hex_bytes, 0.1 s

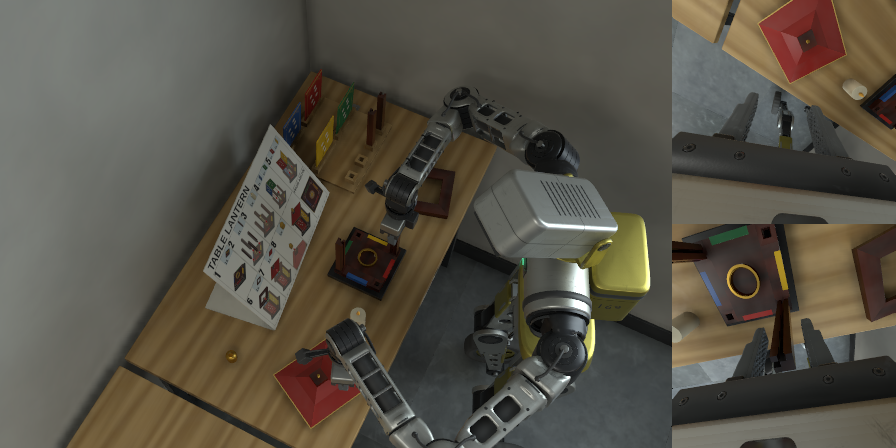R 132 1723 863, 0 100 0, 46 0 89, 41. L 2 1618 481, 0 100 0, 10 0 100, 60. Base. Camera 1856, -1 89 46, 100 1 0

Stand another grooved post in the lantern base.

804803767800800800A1A800800800800800800755800800800
